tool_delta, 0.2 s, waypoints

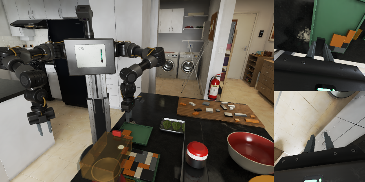R -478 484 662, 0 100 0, 79 0 61, 30. L -52 514 835, 0 100 0, -32 1 -95, 25. Base. Camera 1496, 0 36 93, 100 0 0

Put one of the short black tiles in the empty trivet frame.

R500500499 L490518512499500499496 B500500500
